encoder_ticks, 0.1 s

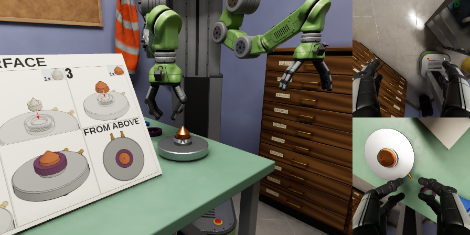R joints -14 11 58 37 129 136 -123, 569 -76 89, -1 0 -100, -7 -100 0, 31, tips 18 -24 146, 18 23 146, -18 23 145, -18 -23 145. L joints 35 -39 93 64 74 -164 130, 359 391 144, 0 0 -100, 0 -100 0, 126, tips 18 74 147, 18 -74 147, -18 -74 147, -18 74 147. Torso joints 757. Base. Camera 1264 26 270, -96 -10 -26, -10 99 -1
1890,2171,2712,2469,3517,3595,648,31,18,-24,146,18,23,146,-18,23,145,-18,-23,145,2444,1601,3112,2778,2894,180,3522,126,18,74,147,18,-74,147,-18,-74,147,-18,74,147,757,0,0,2048

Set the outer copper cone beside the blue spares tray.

1865,2332,2586,2410,3556,3539,711,35,18,-26,146,18,26,146,-18,26,146,-18,-26,147,2446,1598,3114,2778,2896,179,3522,126,18,74,147,18,-74,147,-18,-74,147,-18,74,147,757,0,0,2048
